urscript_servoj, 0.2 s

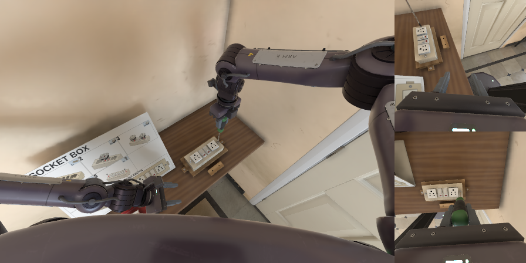R joints 96 13 -115 75 -68 11 110, 541 -66 208, 0 0 -100, 68 -73 0, 29. L joints 60 69 -126 127 2 -16 -141, 275 96 111, 25 -62 -74, -94 -34 -4, 49. Torso joints 920. Base. Head 4 57. Camera 127 6 768, 55 4 -84, 7 -100 0
servoj([1.6712, 0.2343, -2.0077, 1.3109, -1.1895, 0.1958, 1.9160]) # right
rq_move(189) # right
servoj([1.0394, 1.1969, -2.1954, 2.2087, 0.0417, -0.2714, -2.4673]) # left
rq_move(140) # left
set_torso([0.920])
set_base([0.000, 0.000, 0.0000])
set_head([0.0696, 0.9874])

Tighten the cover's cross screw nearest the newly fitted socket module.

servoj([1.7184, 0.2142, -2.0839, 1.3200, -1.1319, 0.2564, 1.4600]) # right
rq_move(255) # right
servoj([1.0404, 1.1968, -2.1947, 2.2093, 0.0406, -0.2717, -2.4659]) # left
set_base([0.000, 0.000, -0.0003])
